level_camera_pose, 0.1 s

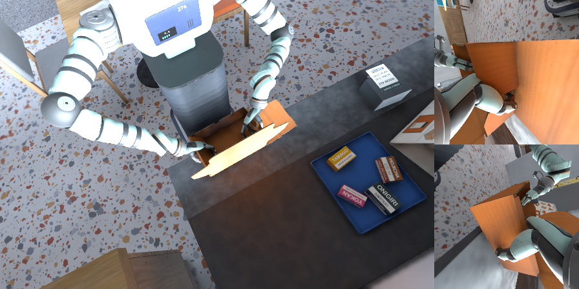R -161 877 306, 22 91 -36, 87 -2 49, 45, tips 13 25 104, 18 82 105, 3 82 104. L 57 884 406, 41 72 -56, 91 -27 32, 21, tips 13 -28 105, 18 -39 97, 4 -83 103. Base. Camera 1682, -11 92 38, 99 12 0
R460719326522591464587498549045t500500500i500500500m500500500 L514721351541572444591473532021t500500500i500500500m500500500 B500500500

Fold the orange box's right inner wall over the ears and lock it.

R459721326522589460588499548029t501507498i500491501m500496501 L514723351542571444591471531005t501487496i499507496m508490499
